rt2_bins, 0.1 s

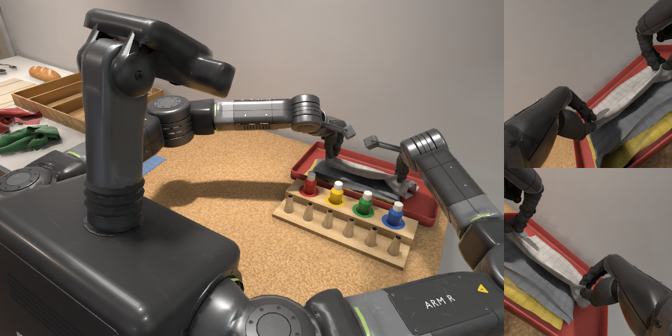R 724 -250 872, 26 3 -97, 96 13 26, 0, tips 15 37 125, 24 51 126, 7 51 126, -10 43 56, -22 42 51. L 726 -66 879, 26 -4 -97, -96 14 -26, 0, tips 15 -33 125, 23 -47 124, 7 -45 124, -10 -43 56, -22 -42 51. Base. Camera -103 -303 1380, 71 43 -56, 53 -85 3

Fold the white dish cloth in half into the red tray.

0 124 128 125 128 133 128 255 128 128 128 128 128 128 128 128 128 128 128 128 128 128 128 125 128 125 128 133 128 255 128 128 128 128 128 128 128 128 128 128 128 128 128 128 128 128 128 128
